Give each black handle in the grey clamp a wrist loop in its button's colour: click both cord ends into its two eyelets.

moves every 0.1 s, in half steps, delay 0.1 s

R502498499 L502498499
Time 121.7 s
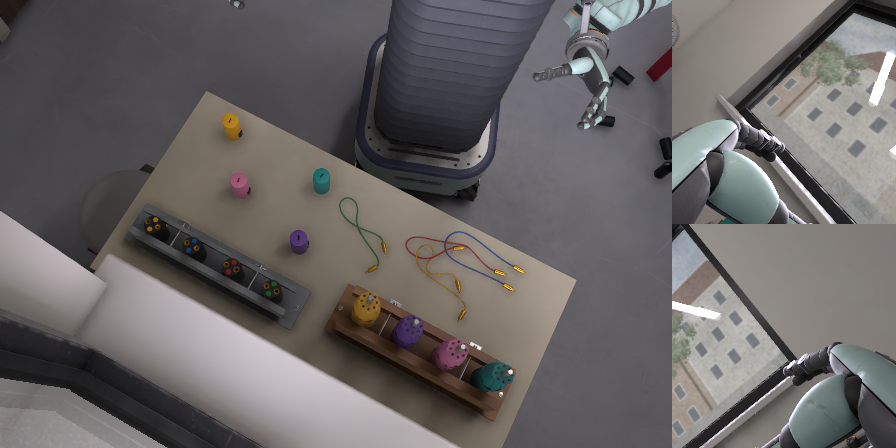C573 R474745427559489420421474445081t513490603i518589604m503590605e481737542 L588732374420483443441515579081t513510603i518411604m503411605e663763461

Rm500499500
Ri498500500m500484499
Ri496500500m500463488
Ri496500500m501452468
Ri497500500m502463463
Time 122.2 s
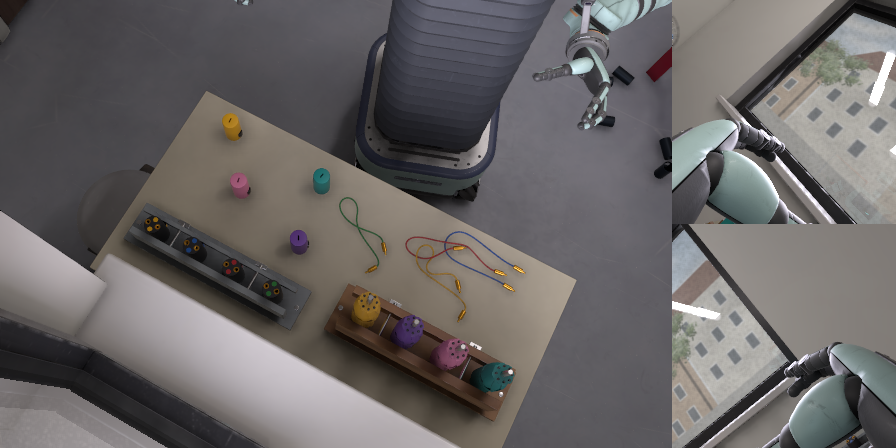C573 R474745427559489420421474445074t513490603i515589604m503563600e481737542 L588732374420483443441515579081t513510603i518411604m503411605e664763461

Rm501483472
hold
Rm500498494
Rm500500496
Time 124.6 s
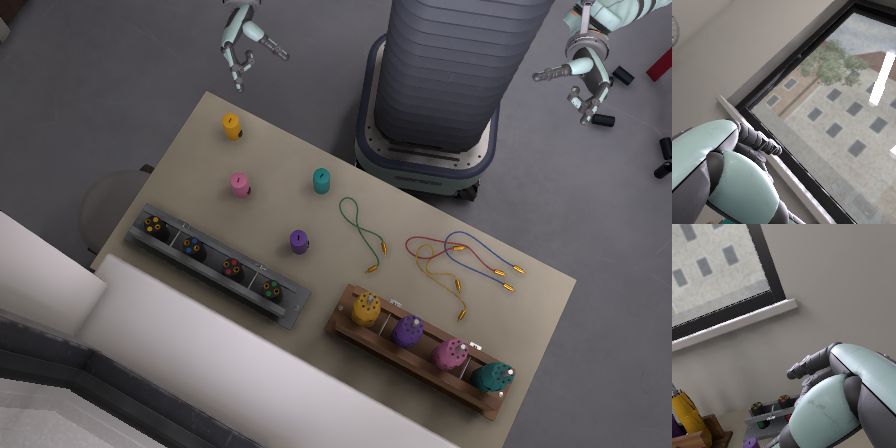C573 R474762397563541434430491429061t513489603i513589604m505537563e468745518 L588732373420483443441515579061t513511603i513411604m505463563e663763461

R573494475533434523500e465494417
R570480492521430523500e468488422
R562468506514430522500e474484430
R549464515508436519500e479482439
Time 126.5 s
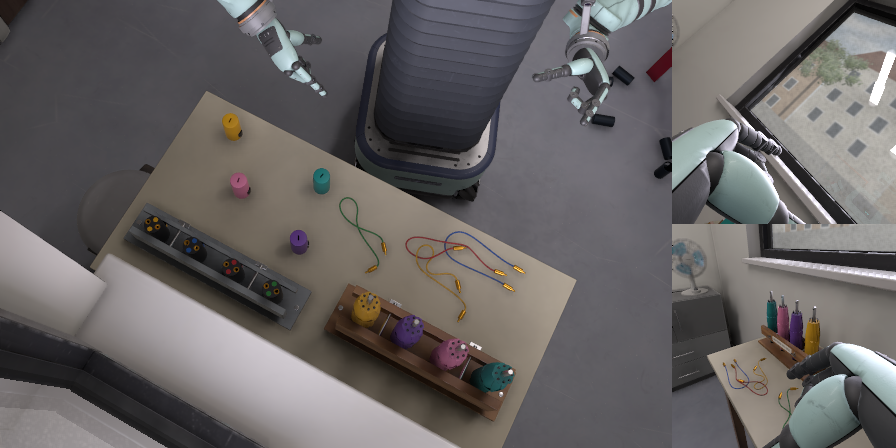C573 R497755399571570508511500401061t513489603i513589604m505537563e457741489 L588732373420483443441515579061t513511603i513411604m505463563e663763461

R501526502t500508501i500492501 L520508503498512492500t500492501i499508501
R504546503501500502500t500510498i500489497 L537520501496522484500t500490498i499511497
R505532502t500512493i500488492 L550528501496526480500t500488493i500512492
Rt500512488i500491489 L554530503500526475500t500488488i500508489
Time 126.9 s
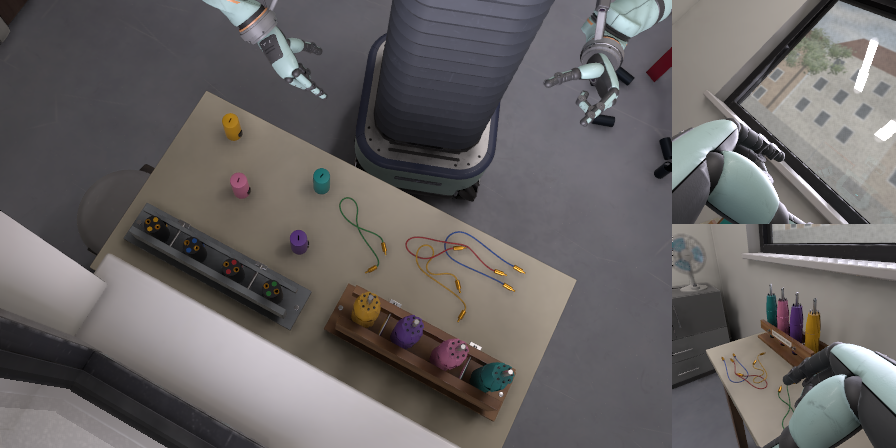C573 R497762399570571508511500401046t513498604i513578606m505537563e459743490 L593735374412489453452522585046t513502604i512422605m505463563e672758460

Rt500510488i500492488 L550530505504524473500t500490488i501508488
Rt500511492i500491493 L546528505505522475500t501489492i501509493
Rt501510496i501490496 L543528504506520474500t501489496i501510496
Rt501509499i501491499 L539526504506520472500t501491499i501509499
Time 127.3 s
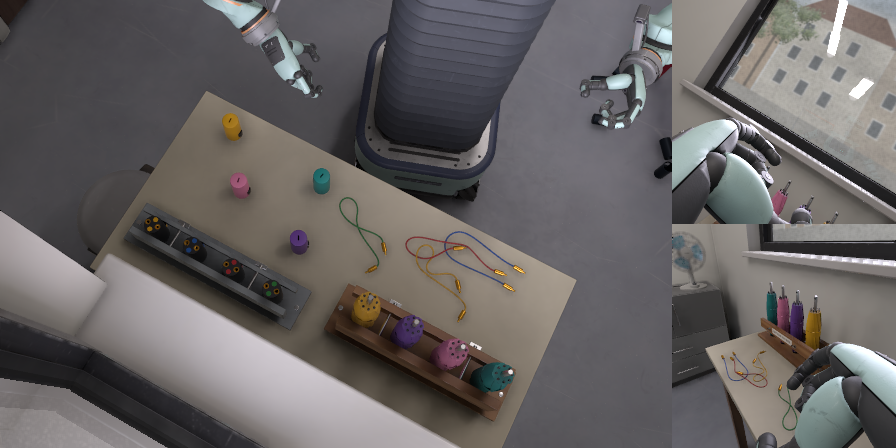C573 R497763399570571508511500401027t513512591i513566592m505537563e460744490 L603743375405508470473526593027t513488591i514434592m505463563e688746461

Rt501511500i501489500 L537524505506520474500t501489500i501511500
Rt501508500i501495500 L537524505507520476500i500505500
Ri501495500 L536524504508520473500i500505500
Rt500500499i500499500 L534524505508520473500t500500499i500501500
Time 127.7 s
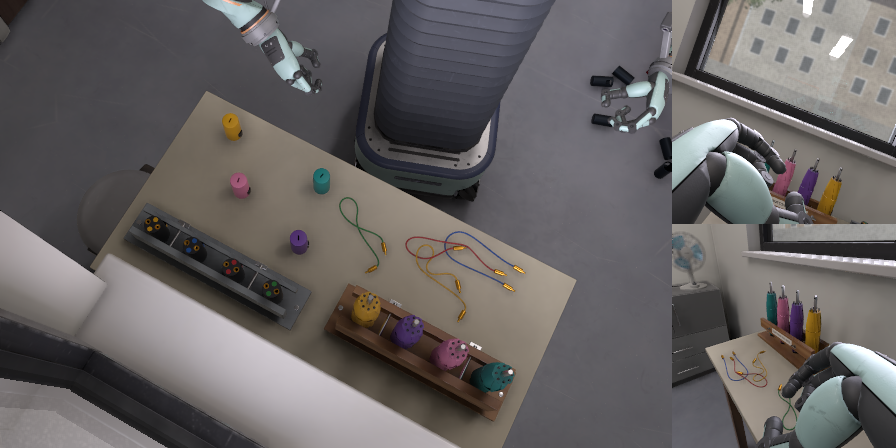C573 R497763399570571508511500401011t514523591i515557592m505537563e460744490 L612750376405529486493525597011t514477591i514443592m505463563e694740463

Ri501493498m501500498 L534522505508522473500t499503498i501507497m500500499
Rt500497500i500498500m501500500 L532522505510522472500t499503500i500502500
Rt500501500 L531520504510522472500t500499500i500501500
Rt501508498i501494498m500500499 L531520504508522473500t501492498i501506498m500500499
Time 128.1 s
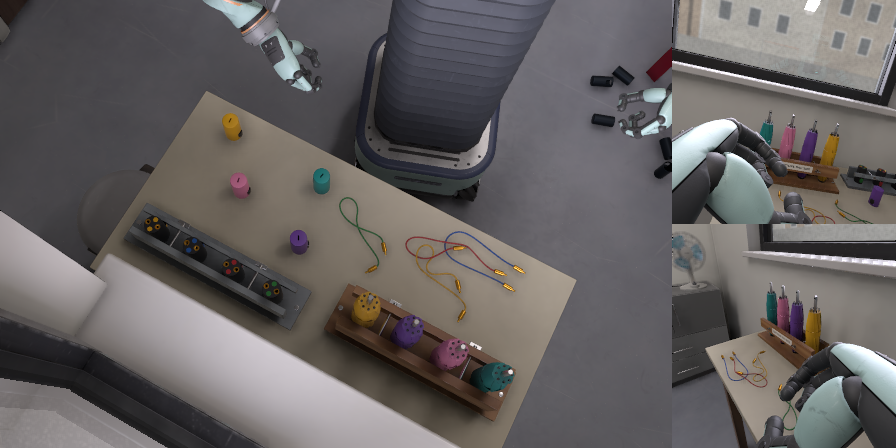C573 R497763399570571508511500401010t514522590i515552591m506537562e460744490 L619756377413549504513517598010t514478590i515447591m505463562e699733461

Rt500502500i499501500m499500500 L530518505508522473500t501499500i500499500m500500501
Rt500501500 L527516504508522473500t500497499i500503499m500500501
Ri499504501m500500501 L522514504508522473500t500502501i499497501
L517510502506520474500
